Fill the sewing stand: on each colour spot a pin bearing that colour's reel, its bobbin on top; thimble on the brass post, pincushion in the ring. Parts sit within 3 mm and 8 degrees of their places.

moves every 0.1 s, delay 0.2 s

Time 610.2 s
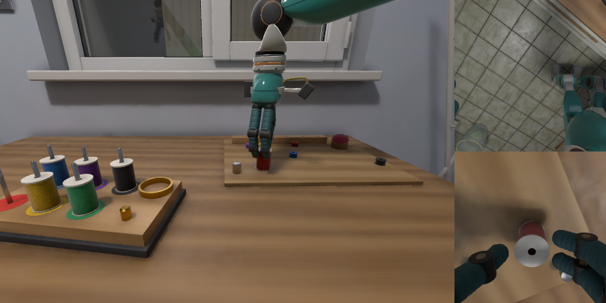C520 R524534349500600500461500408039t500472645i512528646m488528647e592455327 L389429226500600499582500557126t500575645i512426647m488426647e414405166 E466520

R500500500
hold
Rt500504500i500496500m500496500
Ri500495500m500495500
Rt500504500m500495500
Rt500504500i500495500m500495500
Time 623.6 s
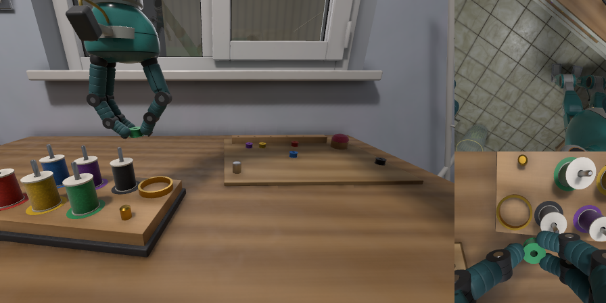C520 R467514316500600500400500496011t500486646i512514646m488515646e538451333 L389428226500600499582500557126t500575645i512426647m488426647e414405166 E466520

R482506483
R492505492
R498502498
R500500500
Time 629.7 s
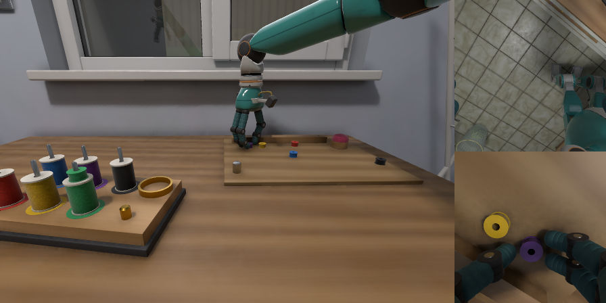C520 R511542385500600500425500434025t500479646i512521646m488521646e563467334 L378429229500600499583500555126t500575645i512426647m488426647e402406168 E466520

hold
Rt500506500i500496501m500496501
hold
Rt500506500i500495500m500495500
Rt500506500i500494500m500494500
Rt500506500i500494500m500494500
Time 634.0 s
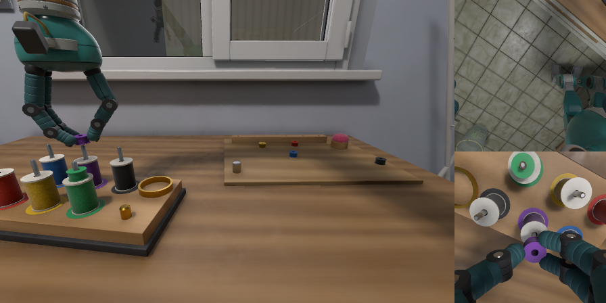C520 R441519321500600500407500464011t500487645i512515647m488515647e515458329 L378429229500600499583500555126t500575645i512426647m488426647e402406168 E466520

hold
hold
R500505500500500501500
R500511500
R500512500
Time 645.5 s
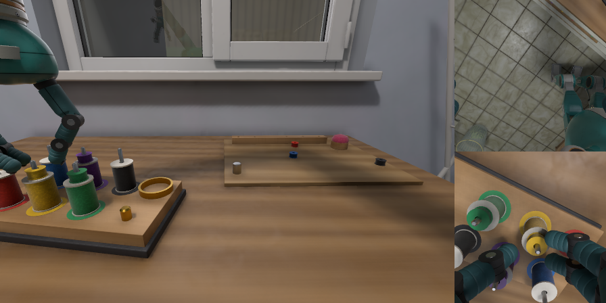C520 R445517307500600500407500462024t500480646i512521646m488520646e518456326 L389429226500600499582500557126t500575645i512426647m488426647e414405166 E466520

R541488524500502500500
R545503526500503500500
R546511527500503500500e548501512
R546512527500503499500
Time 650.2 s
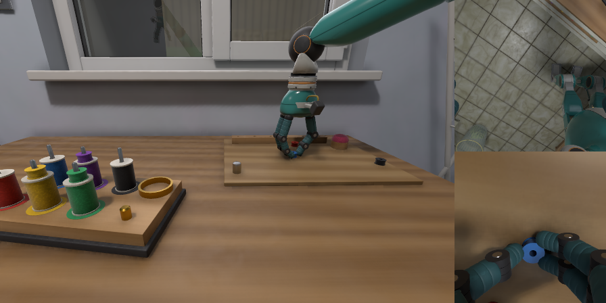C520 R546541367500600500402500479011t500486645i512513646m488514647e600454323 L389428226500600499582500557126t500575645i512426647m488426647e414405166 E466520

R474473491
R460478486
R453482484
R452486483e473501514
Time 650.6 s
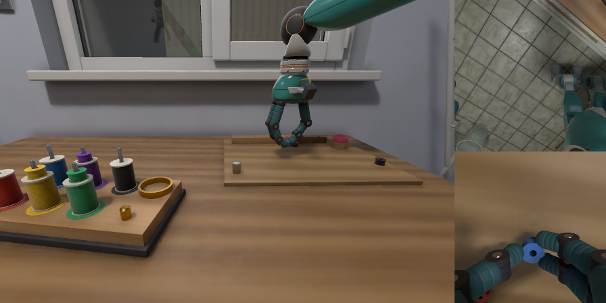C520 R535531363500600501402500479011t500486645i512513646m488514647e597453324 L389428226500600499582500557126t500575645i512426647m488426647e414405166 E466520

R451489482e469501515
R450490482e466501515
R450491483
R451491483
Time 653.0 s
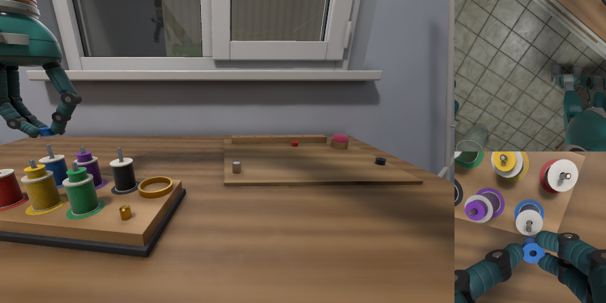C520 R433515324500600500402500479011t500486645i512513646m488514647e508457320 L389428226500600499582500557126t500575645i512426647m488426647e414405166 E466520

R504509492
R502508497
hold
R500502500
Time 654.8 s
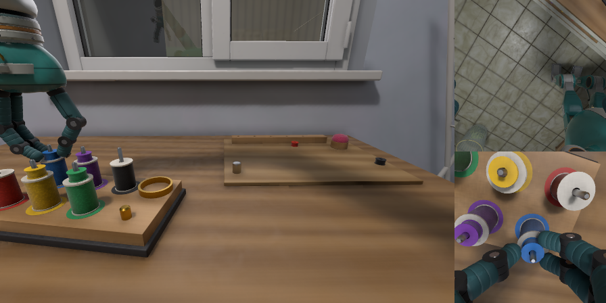C520 R435524321499600502402500479017t500482646i512516646m488517647e510461322 L389428226500600499582500557126t500575645i512426647m488426647e414405166 E466520

hold
R500499500m500500499
R501487501m500499500
R503472503
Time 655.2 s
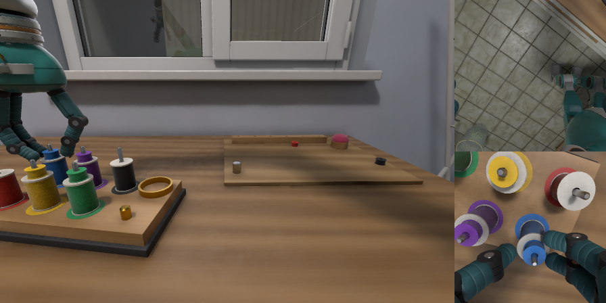C520 R435524321499600502402500479025t500479646i512520646m488521647e510461322 L389428226500600499582500557126t500575645i512426647m488426647e414405166 E466520

R512462507e514478506
R522461512e523476510
R533469518e532480514
R541481523
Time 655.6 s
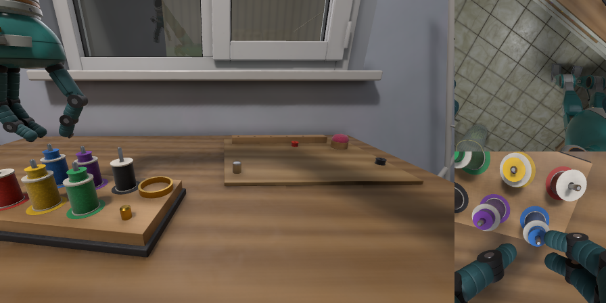C520 R438512323499600502402500479025t500479646i512520646m488521647e516453325 L389429226500600499582500557126t500575645i512426647m488426647e414405166 E466520

R545495525
R546503525
R546508525
R546512525e543502509
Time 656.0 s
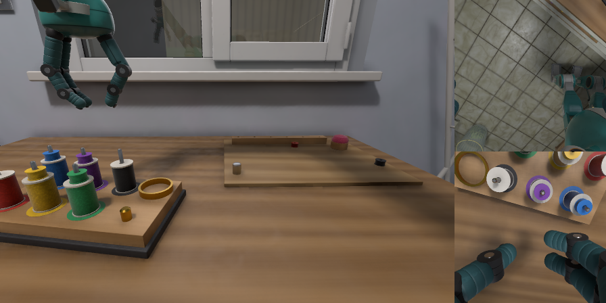C520 R456506333499600502402499478025t500479646i512520646m488520647e534451332 L389429226500600499582500557126t500575645i512426647m488426647e414405166 E466520

R545514525
R545514525499500499500
R546514525
R546513525
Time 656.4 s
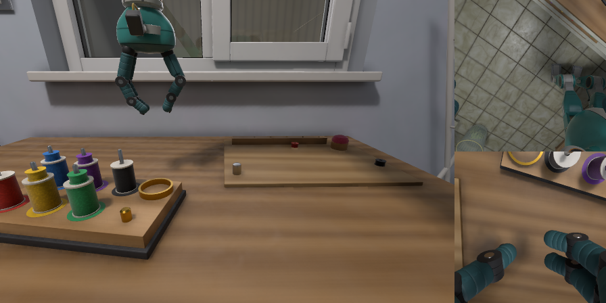C520 R476511344499600502402499479025t500479646i512520646m488520647e553453335 L389429226500600500582500557126t500575645i512426647m488426647e414405166 E466520

R546513524
R545513524e534501496
R545513525e533501494
R545514525500500499500e530500493
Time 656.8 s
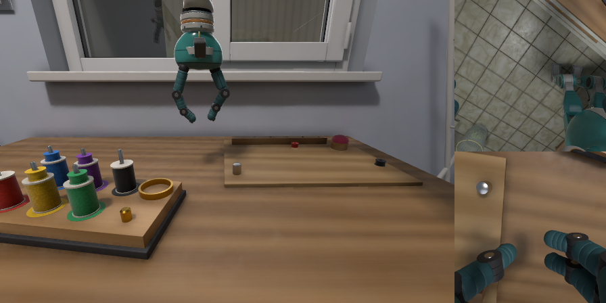C520 R495517355499600501402499479025t500479646i512520646m488520647e570455334 L389429226500600500582500557126t500575645i512426647m488426647e414406166 E466520

R545513525
R546514524
R546513525
R545513524
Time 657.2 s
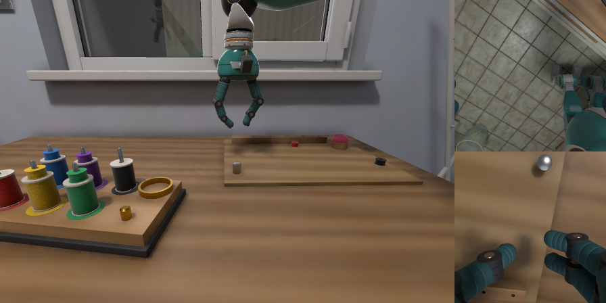C520 R515522367500600501402500479025t500479646i512520646m488520647e582455331 L389429226500600500582500557126t500575645i512426647m488426647e414405166 E466520

R545513524500500499500
R545513525
R544513524
R542513522
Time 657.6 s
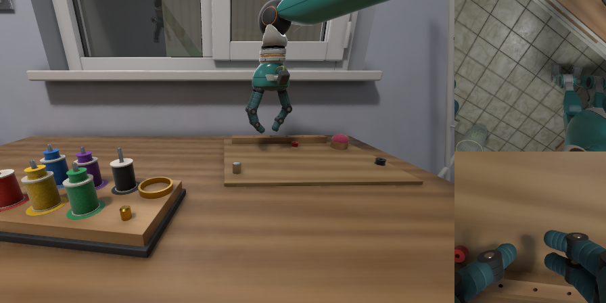C520 R534528378500600500402500479025t500479646i512520646m488520647e590456328 L389429226500600500582500557126t500575645i512426647m488426647e414405166 E466520

R536510519500500499500
R527508515e501501500
R515505508500500500500
hold
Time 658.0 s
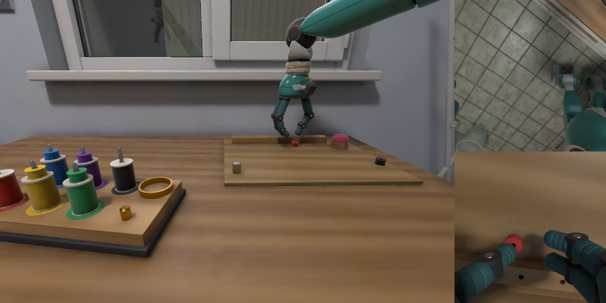C520 R551533387500600500402500479025t500479646i512520646m488520647e593458327 L389429226500600500582500557126t500575645i512426647m488426647e414405166 E466520

hold
hold
R499508501
R498516502
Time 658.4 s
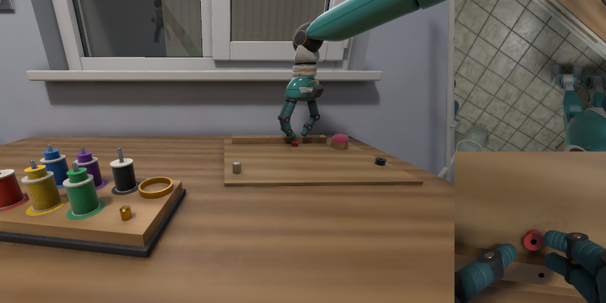C520 R553534389500600500402500479025t500479646i512520646m488520647e593458327 L389429226500600499582500557126t500575645i512426647m488426647e414405166 E466520

R499518501
R500513500
R499507500
hold
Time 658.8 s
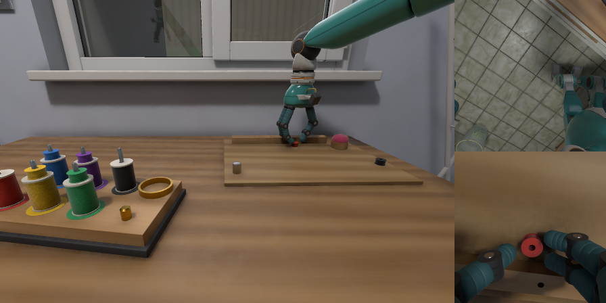C520 R553540389500600500402500479025t500479646i512520646m488520647e592461328 L389429226500600499582500557126t500575645i512426647m488426647e414405166 E466520

hold
hold
Rt500505500i500496500m500495500
hold
Rt500505500i500496500m500495500
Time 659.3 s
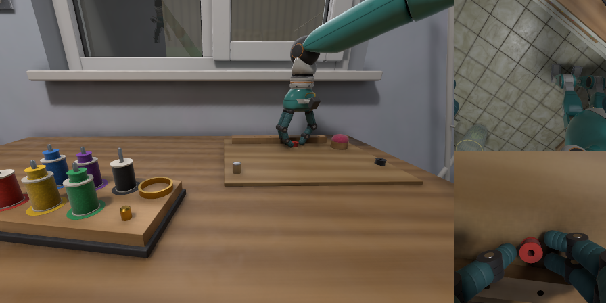C520 R553541389500600500402500479023t500480646i512520646m488519647e591461328 L389429226500600499582500557126t500575645i512426647m488426647e414405166 E466520

Rt500505500i500495500m500495500
Rt500505500m500495500
Rt500500499i500495500m500499500
Rt500503499i500499500m500497499
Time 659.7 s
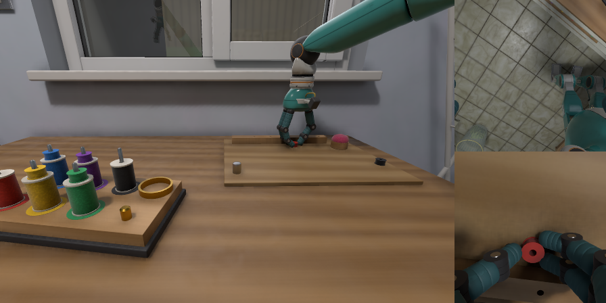C520 R553541389500600501402500479014t500485646i512515647m488515647e591461328 L389429226500600499582500557126t500575645i512426647m488426647e414405166 E466520

Rt500507497i500497498m500494497
Rt500511496i500495498m500492497
Rt500511496i500494497m500492497
Ri500494498
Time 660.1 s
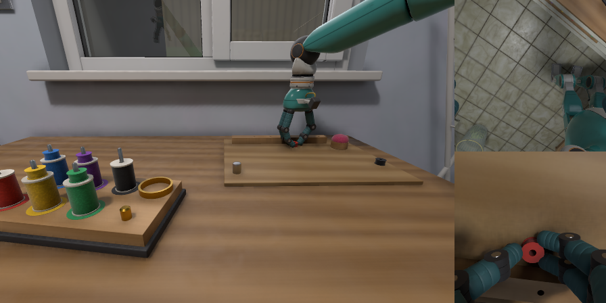C520 R553541389500600500402500479012t500485645i512514646m488514647e592461328 L389429226500600499582500557126t500575645i512426647m488426647e414405166 E466520

hold
hold
R495487497
R488475493
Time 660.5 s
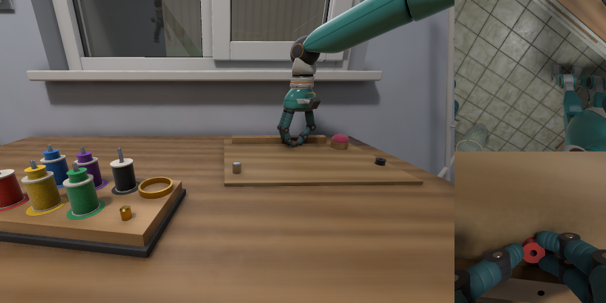C520 R553541389500600500402500479011t500486645i512514646m488514647e591461328 L389429226500600499582500557126t500575645i512426647m488426647e414405166 E466520

R474473486
R462479478
R455484474e491492504
R454488473e487493506
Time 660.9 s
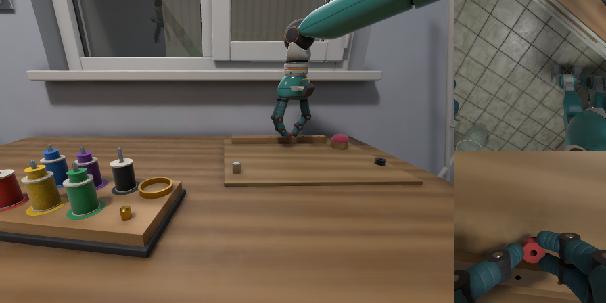C520 R542531383500600501402500479011t500486645i512514646m488514647e592457328 L389429226500600499582500557126t500575645i512426647m488426647e414405166 E466520

R454490472
R453492472
R453491472
R453493472
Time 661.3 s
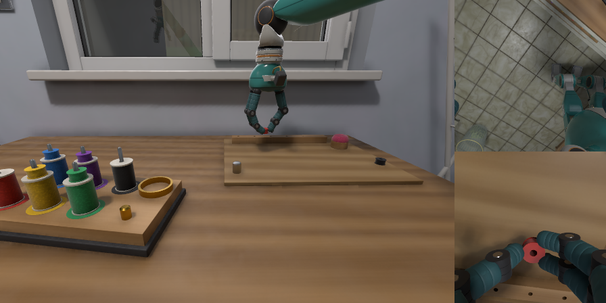C520 R523526370501600501402501479011t500486645i512514646m488514647e585455330 L389428226500600499582500557126t500575645i512426647m488426647e414405166 E466520

R453493472499500501500e474500508
R453493472e469498508
R453492472
R453492472
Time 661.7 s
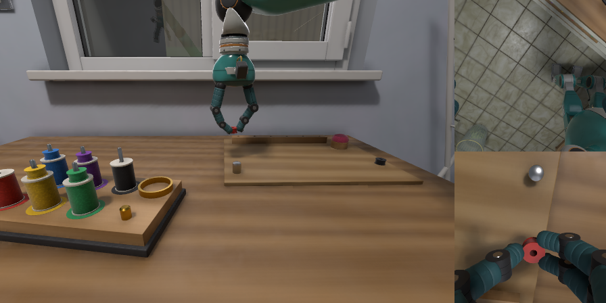C520 R503523358500600500402500479011t500486645i512514646m488514647e573455334 L389428226500600499582500557126t500575645i512426647m488426647e414405166 E466520

R453492472500500501500
R453493472
R453493472e458497500
R453492472e456494497
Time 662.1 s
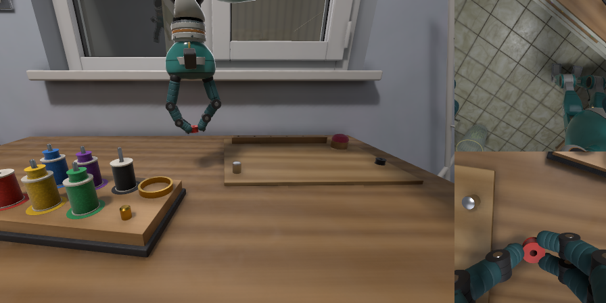C520 R482519345500600500402500479011t500486645i512514646m488514647e557456336 L389428226500600499582500557126t500575645i512426647m488426647e414405166 E466520

R453492472
R454493472
R454493472
R454493472500500501500
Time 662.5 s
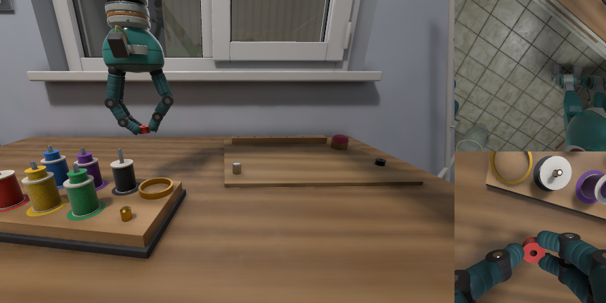C520 R462516332501600500402501479011t500486645i512514646m488514647e537455333 L389429226500600499582500557126t500575645i512426647m488426647e414405166 E466520

R453494472
R453494472e452496478
R454496472
R456499473
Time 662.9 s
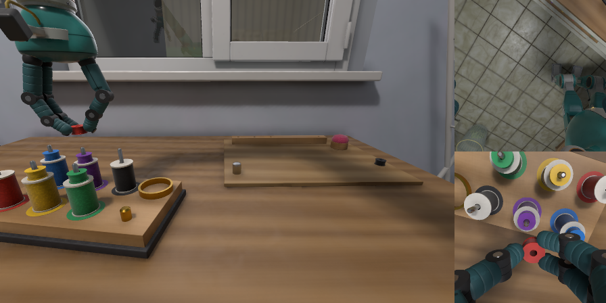C520 R442513320500600500402500479011t500486645i512514646m488514647e517455325 L389429226500600499582500557126t500575645i512426647m488426647e414405166 E466520

R466505479
R477508486
R488506493
hold
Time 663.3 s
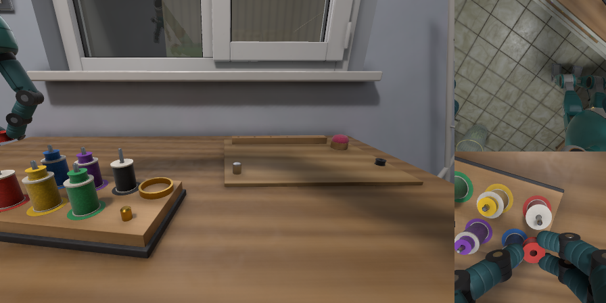C520 R427515310500600500402500479011t500486645i512514646m488514647e502457315 L389429226500600499582500557126t500575645i512426647m488426647e415405166 E466520

hold
hold
R504505495
R507509491
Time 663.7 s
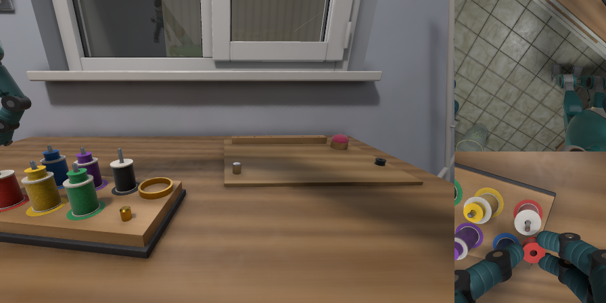C520 R426515310500600500402500479011t500486645i512514646m488514647e501457314 L389429226500600499582500557126t500575645i512426647m488426647e414405166 E466520

R505510493
R502508497
hold
R500502500
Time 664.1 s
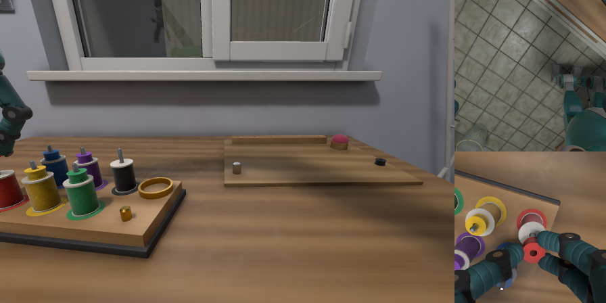C520 R428519307500600500402500479011t500486645i512514646m488514647e503459316 L389429226500600499582500557126t500575645i512426647m488426647e414405166 E466520

hold
hold
R500505500
R500510500501500500500
R501512500e501503501
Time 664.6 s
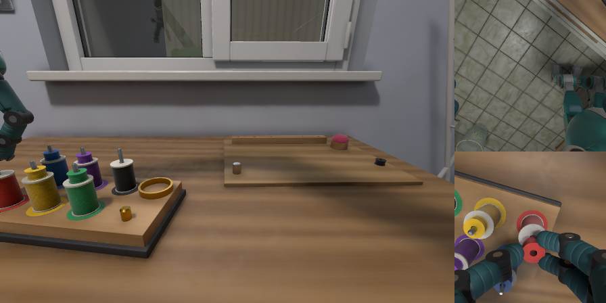C520 R428520307500600500402500479011t500486645i512514646m488514647e503460316 L389429226500600499582500557126t500575645i512426647m488426647e414405166 E466520

R500509500t500507497i500495498m500493498e502502501
R500505501t500502499i500498499m500498499
R500502500t500499500i500501500m500501500
Rt500498500i500502500m500502500
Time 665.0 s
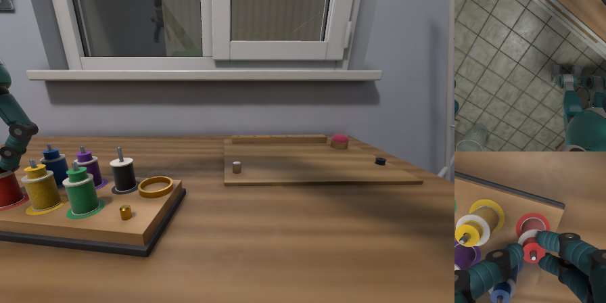C520 R428524307500600501402500479012t500486645i512514646m488515647e503461316 L389428226500600499582500557126t500575645i512426647m488426647e414405166 E466520

Rt500497500i500504500m500503500
Rt500496500i500504500m500504500
Rt500495500i500505500m500505500
Ri500503500m500505500
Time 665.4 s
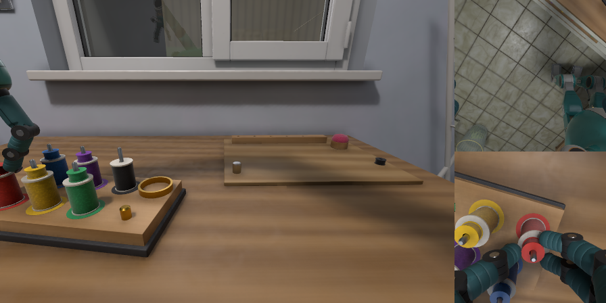C520 R428524307500600501402500479018t500482646i512518646m488517647e503461316 L389428226500600499582500557126t500575645i512426647m488426647e414405166 E466520

hold
R500497500m500501500
R502483501
R507469503m500499500
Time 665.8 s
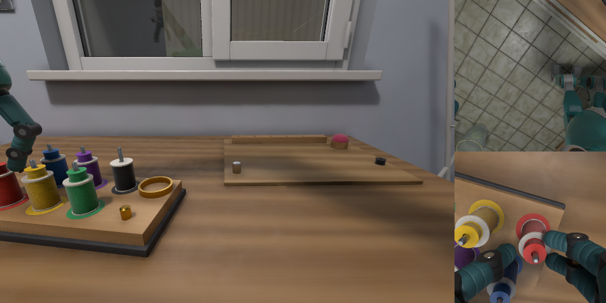C520 R428524307500600501402500479026t500478646i512520646m488522647e503461316 L389428226500600499582500557126t500575645i512426647m488426647e414405166 E466520

R519464506e520477512
R531469508500501500500
R541482512500502500500
R547495514500502500500
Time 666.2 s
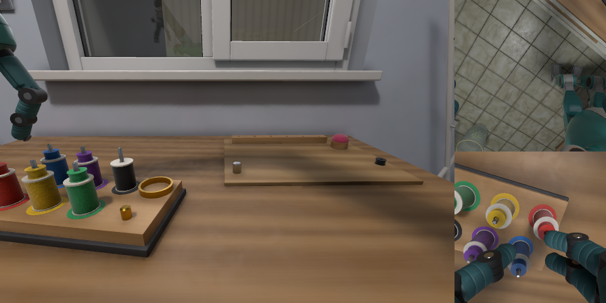C520 R436510310499600501402500479025t500478646i512520646m488521647e511452321 L389428226500600500582500557126t500575645i512426647m488426647e415405166 E466520

R550504514499502500500
R550508514499502499500e547499518
R550509514
R550508514500501499500
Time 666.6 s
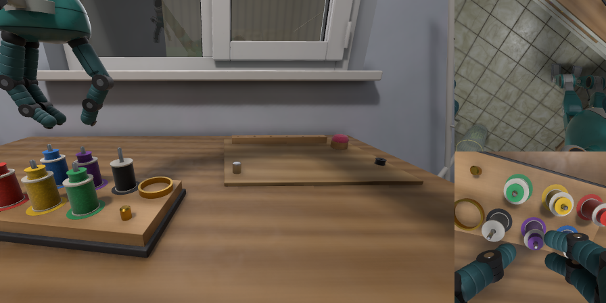C520 R457511316499600501402499482025t500478646i512520646m488521647e531452331 L389429226500600499582500557126t500575645i512426647m488426647e414405166 E466520

R549508514
R549508514500502500500
R550509514e552500501
R550509514499502499500e551497497
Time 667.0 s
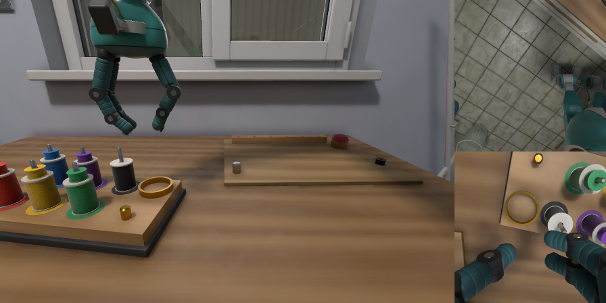C520 R479514322499600501401499484025t500478646i512520646m488521647e553452335 L389428226500600500582500557126t500575645i512426647m488426647e414405166 E466520

R550508514
R550507514500501499500
R550509514500502499500
R550508514
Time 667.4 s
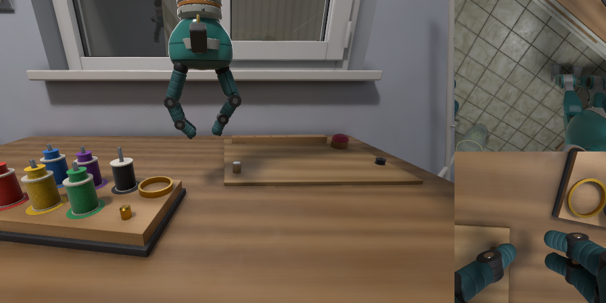C520 R501518329499600501401500486025t500478646i512520646m488521647e576451333 L389428226500600500582500557126t500575645i512426647m488426647e414405166 E466520

R550508514500501499500
R550508514500501499500
R550509514500502499500
R550509514
